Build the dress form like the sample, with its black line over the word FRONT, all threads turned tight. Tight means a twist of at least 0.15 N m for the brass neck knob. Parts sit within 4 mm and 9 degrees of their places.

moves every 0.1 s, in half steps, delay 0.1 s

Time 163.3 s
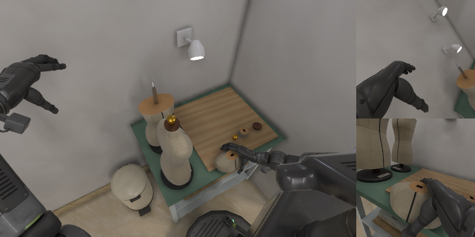C553 R560725353441580492444466576096t516475616i521620616m504619617r487620613l472614595e666663307 L420580339509582557487557419096t515512623i521394624m504394625r487393622l472396602e443610250

R500500500496502498500l499503497
R504498500494504498500i499498501
R504496500494504498500
R502496500496504498500l499502498
R500498500i499498500
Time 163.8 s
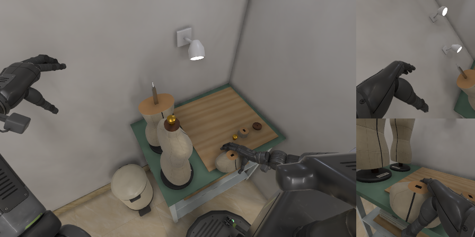C553 R561725353441581491445469578096t516475616i521619616m504619617r487620613l472615595e666663306 L420580339509582557487557419096t515512623i521394624m504394625r487393622l472396602e443610250

R500498500500500500500
Ri500500499
Ri501502500
Rt504499502m500492505r500491505
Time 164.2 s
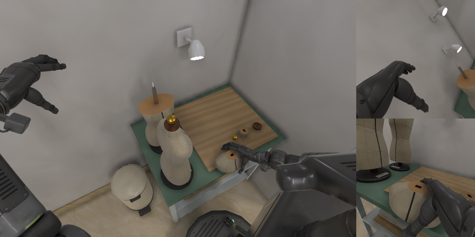C553 R561725353442581491446470578096t516475616i520617616m504619617r487620613l472614595e666663305 L420580339509582557487557419096t515512623i521394624m504394625r487393622l472396602e443610250

Rt505510506m500487503r499486505
Rt500515507m499488504r498486505
Rt495521506i500499500m499488503r498486504
Rt493527506m499491503r499486503
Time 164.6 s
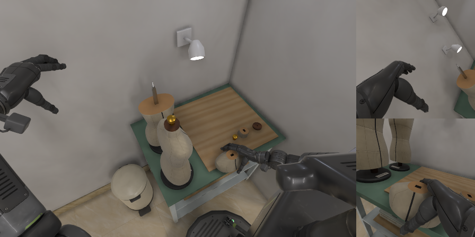C553 R561725353442581491446470578096t519483621i521619616m504608621r486608618l472614595e666663305 L420580339509582557487557419096t515512623i521394624m504394625r487393622l472396602e443610250

Rt491529504m500490503r500486502
Rt487532503m500488502r500486502
Rt486531502l500502498
Rt486531501m501487501
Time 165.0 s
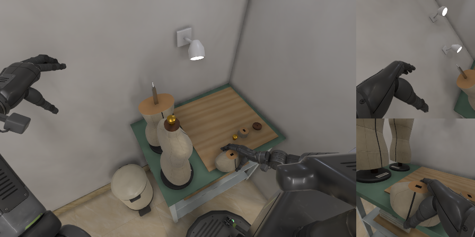C553 R561724353442581491446470578096t514491624i521619616m502606623r485602620l471614595e666663305 L420580339508582557487557419096t515512623i521394624m504394625r487393622l472396602e443610250

Rt487532501
Ri499500500r501484501
hold
hold
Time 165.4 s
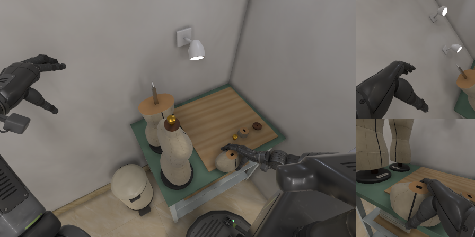C553 R561724353441581491446470578096t509491623i521619616m502606623r484603620l471615594e666663305 L420580339509582557487558419096t515512623i521394624m504394625r487393622l472396602e443610250

R500500500
R500496500
R500494500
R500492500t502530503l501499500
R498492500t504530504
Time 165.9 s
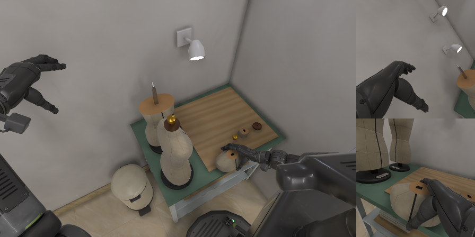C553 R561724353442581491446470578096t507491623i520619616m502605623r484603620l471615594e666663305 L420580339509582557487557419096t515512623i521394624m504394625r487393622l472396602e443610250

R498494500t505530504
Rt497529503l501501499
Rt490530502r501486501l501503498
Rt484530501
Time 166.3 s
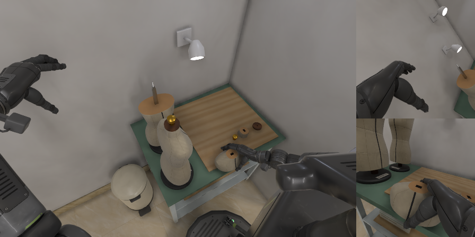C553 R561723353442581491446470578096t514491624i520619616m502605623r484602620l471613596e666663305 L420580339509582557487557419096t515512623i521394624m504394625r487393622l472396602e443610250

hold
hold
Rt505528504
Rt509528505
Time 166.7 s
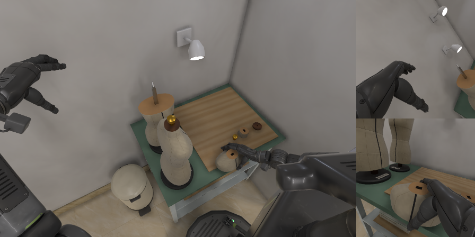C553 R561723353442581491446470578096t504491622i520619616m502605623r484603620l471616594e666663305 L420580339508582557487557419096t515512623i521394624m504394625r487393622l472396602e443610250

Rt511528505
Rt503527504
Rt493527503r501486501
Rt483527501r501487501
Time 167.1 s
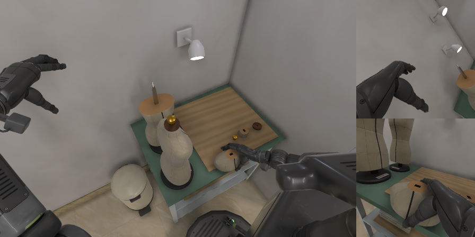C553 R561723353442581491446470578096t517492624i520619616m502605623r484601620l471615594e666663305 L420580339509582557487557419096t515512623i521394624m504394625r487393622l472396602e443610250

hold
R500496500t495526503
R500492500t502527504
R500488500t505527504
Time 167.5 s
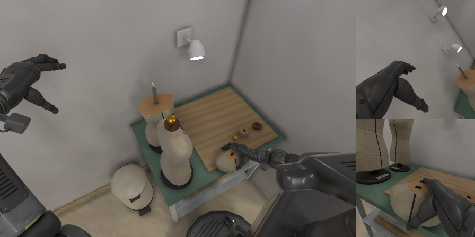C553 R561723353442581491446470578096t508491623i520619616m502605623r484603620l471616594e666663305 L420580339509582557487557419096t515512623i521394624m504394625r487393622l472396602e443610250

R500484500
R500484498t498527503m501487501
R500488498t493527502
hold
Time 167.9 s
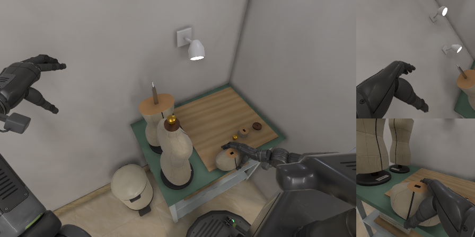C553 R561720353442581491446470578096t514492624i520619616m502606623r484602620l471616594e667662305 L420580339509582557487557419096t515512623i521394624m504394625r487393622l472396602e443610250

hold
R498498500
Rt497527503
R494492506t495527502
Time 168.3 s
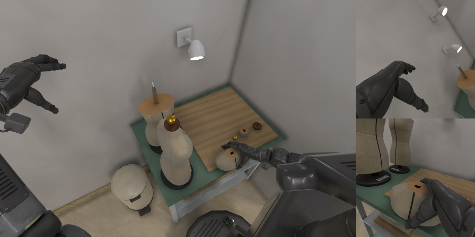C553 R561720353442581491446470578096t511491623i520619616m502605623r484602620l471616594e667661305 L420580339509582557487557419096t515512623i521394624m504394625r487393622l472396602e443610250

R489484513t493528502
R483482519t491528502
R481484521t490529501
R479486521
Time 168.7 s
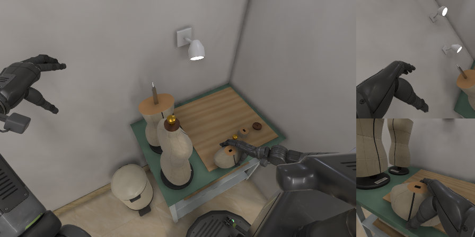C553 R559717356442581491446470578096t508491623i520619616m502605623r484602620l471616593e666663306 L420580339508582557487557419096t515512623i521394624m504394625r487393622l472396602e443610250

R477488523
R476490525
R476490525
R477490523
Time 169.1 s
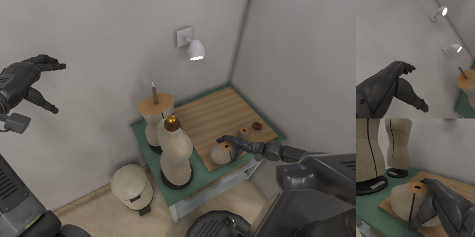C553 R554716361442581491446470578096t506491622i520619616m502605623r484603619l471616593e663667310 L420580339508582557487557419096t515512623i521394624m504394625r487393622l472396602e443610250

R479490519t502528503
R487492511
hold
Rt496527502
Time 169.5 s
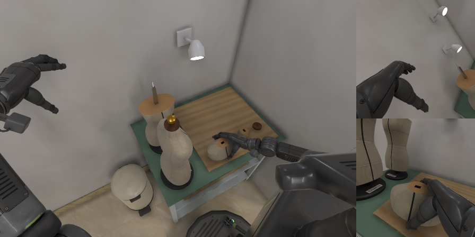C553 R550714365442581491446470578096t510492623i520619616m502605623r484602620l471616593e660670314 L420581339509582557488557419096t515512623i521394624m504394625r487393622l472396602e443610250

Rt493527502
Rt490527501
hold
Rt499526503
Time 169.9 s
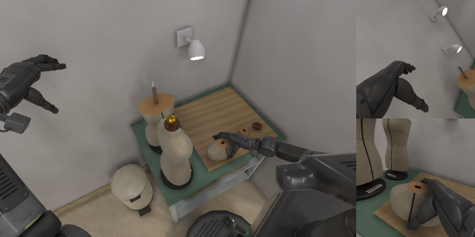C553 R551714364442581491446470578096t507491623i520619616m502605623r484602619l471616593e660670314 L420580339509582557487557419096t515512623i521394624m504394625r487393622l472396602e443610250

Rt502526503
hold
Rt499527503
Rt495526502
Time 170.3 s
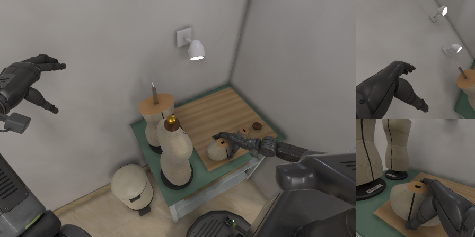C553 R551714364442581491446470578096t510491623i520619616m502605624r484602620l471616594e660670314 L420580339509582557487557419096t515512623i521394624m504394625r487393622l472396602e443610250

Rt492527502
hold
hold
hold
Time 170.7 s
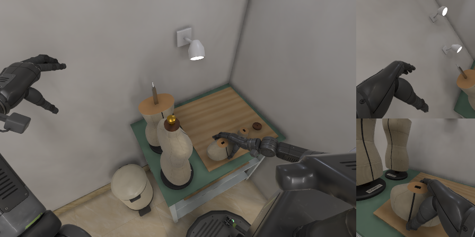C553 R551714364442581491446470578096t508491623i520619616m502605624r484602620l471616593e660670314 L420580339509582557487557419096t515512623i521394624m504394625r487393622l472396602e443610250

Rt501526503
hold
hold
Rt496526503
Rt493527502
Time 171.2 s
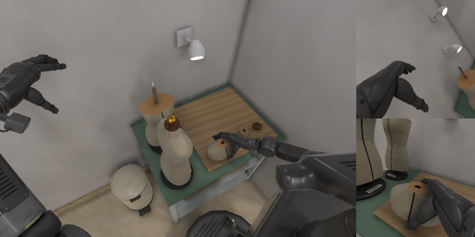C553 R551714364442581491446470578096t510491623i520619616m502605624r484602620l471616594e660670314 L420580339509582557487557419096t515512623i521394624m504394625r487393622l472396602e443610250

Rt491527502
hold
hold
Rt502526504
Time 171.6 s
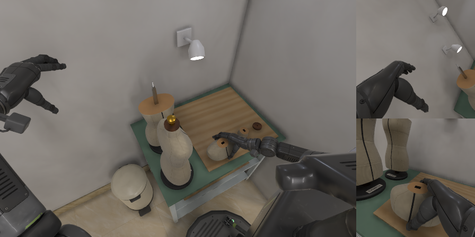C553 R551714364442581491446470578096t507491622i520619616m502605624r484602620l471616593e660670314 L420580339509582557487557419096t515512623i521394624m504394625r487393622l472396602e443610250

R498494502t504527504
R485478511
R472460524t499526503
R460442533t494526502
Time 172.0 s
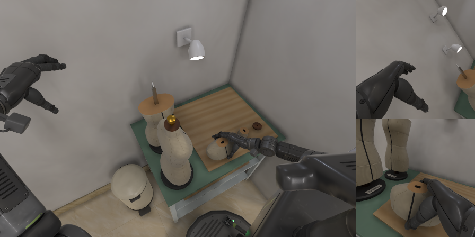C553 R549713365442581491446470578096t511491623i520619616m502605624r484602620l471616594e659671315 L420580339509582557487557419096t515512623i521394624m504394625r487393622l472396602e443610250

R455430539500502500500t490526502
R453422539500502502500
R458420535t499525503
R460418532
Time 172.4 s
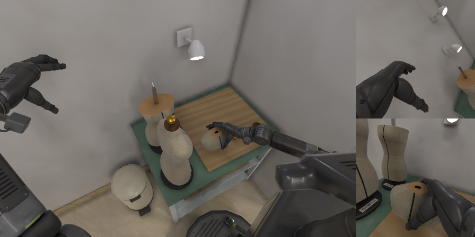C553 R541700373441581491446470579096t507490623i520619616m502605624r484602620l471616594e653674325 L420581339508582557488557419096t515512623i521394624m504394625r487393622l472396602e443610250

R464414528498502502500t502526504
R469412522t498526503
R471410518t495526503
R475408512t493526502
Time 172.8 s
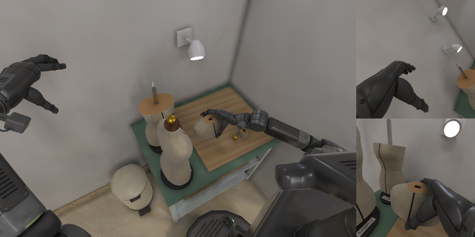C553 R533683379441580490447471580096t511491623i520619616m502605624r484602620l471616594e646673338 L420581339508582557488557419096t515512623i521394624m504394625r487393622l472396602e443610250

R479406509500502502500
R484404503
R488404499
R490402495500500500500
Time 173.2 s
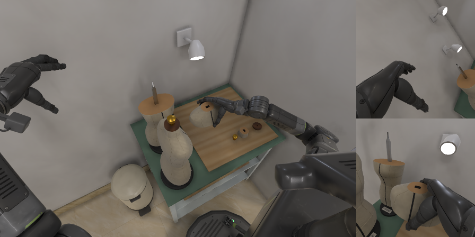C553 R528664382440579491448471580096t508491623i520619616m502605624r484602620l471616594e639667351 L420581339509582557488557419096t515512623i521394624m504394625r487393622l472396602e443610250

R492404493498500502500
R495402492
R495402490498502502500
R493402488
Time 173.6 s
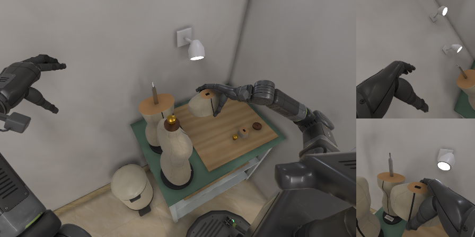C553 R526644381439579490449471581096t508491623i520619616m502605624r484602620l471616594e635657362 L420581339509582557488557419096t515512623i521394624m504394625r487393622l472396602e443610250

R489404487
R483402487500500502500
R477404486
R465412486498502502500
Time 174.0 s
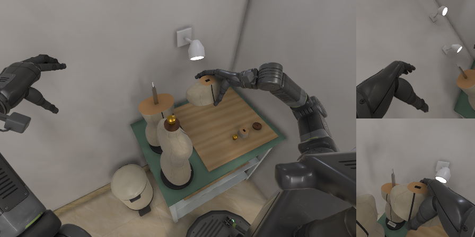C553 R524625379439579490450472582096t508491623i520619616m502605624r484602620l471616594e625646371 L420581339508582557488557419096t515512623i521394624m504394625r487393622l472396602e443610250

R451418485
R431440486500502502500
R417462489500502504500
R408480496
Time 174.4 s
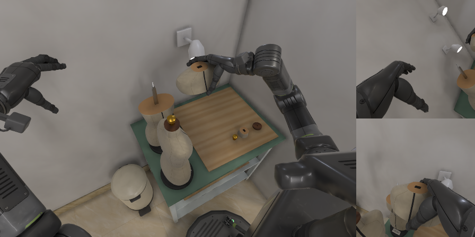C553 R514609377438578489451473583096t508491623i520619616m502605624r484602620l471616594e605638379 L420581339508582557488557419096t515512623i521394624m504394625r487393622l472396602e443610250

R409492506
R411502512500502502500
R411508516
R411512520
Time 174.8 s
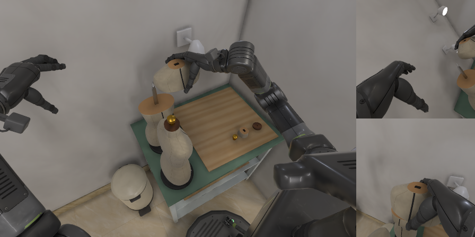C553 R494607378438577489452473583096t508491623i520619616m502605624r484602620l471616594e587637379 L420581339509582557488557419096t515512623i521394624m504394625r487393622l472396602e443610250

R415512521
R427510515
R447506511
R474502506
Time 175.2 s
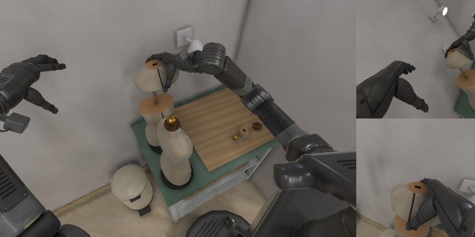C553 R476611382438577489452473583096t508491623i520619616m502605624r484602620l471616594e574636377 L420581339509582557488557419096t515512623i521394624m504394625r487393622l472396602e443610250

hold
hold
R504496500
R502498500
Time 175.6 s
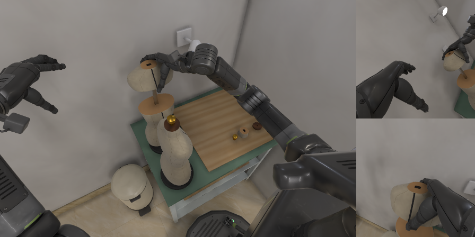C553 R473611383437577490452472583096t508491623i520619616m502605624r484602620l471616594e571637376 L420581339509582557488557419096t515512623i521394624m504394625r487393622l472396602e443610250

R500506502500498500500
R502514502500496502500
R502522502
R502524500500498500500
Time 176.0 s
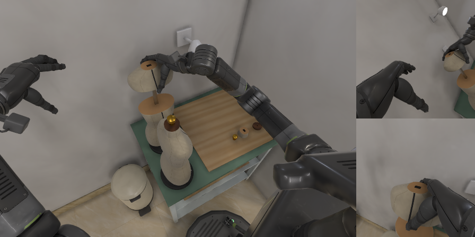C553 R472613384437577489451472583096t508491623i520619616m502605624r484602620l471616594e572638376 L420581339509582557488557419096t515512623i521394624m504394625r487393622l472396602e443610250

R502526498
R502526498
R502526498
R502526498
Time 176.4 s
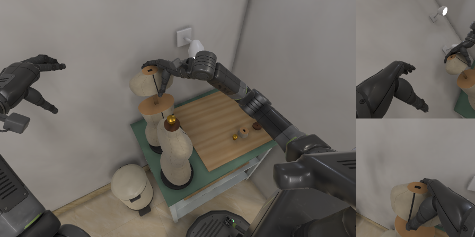C553 R473619384437577488451472582096t508491623i520619616m502605624r484602620l471616594e574642376 L420581339509582557488557419096t515512623i521394624m504394625r487393622l472396602e443610250

R502526498
R502528498
R502532500
R500532500
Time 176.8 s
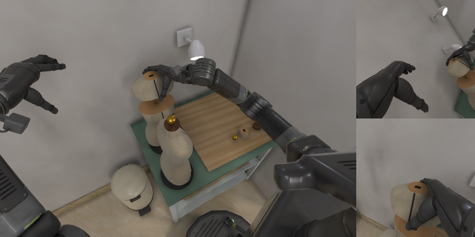C553 R473625384437577488451472582096t508491623i520619616m502605624r484602620l471616594e576646375 L420580339509582557488557419096t515512623i521394624m504394625r487393622l472396602e443610250

R502532500e514516499
R502532500e516514499
R502532500
R502532500
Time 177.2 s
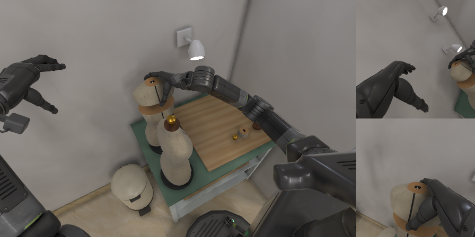C553 R473632384437577488451472582096t508490622i520619616m502604624r484602620l471616594e579650375 L420581339509582557488557419096t515512623i521394624m504394625r487393622l472396602e443610250

R502534500
R502530500
R502528500
R502524500
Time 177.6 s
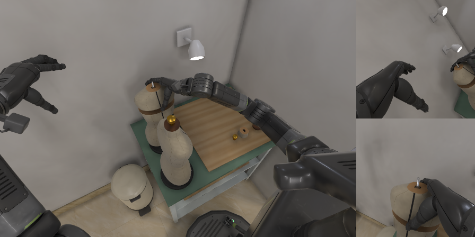C553 R473639384437577488451472582096t508490622i520619616m502604624r484602620l471616594e581654373 L420581339509582557488557419096t515512623i521394624m504394625r487393622l472396602e443610250

R502514500
hold
R500500500
hold
Rt500519503m501491501r501491501
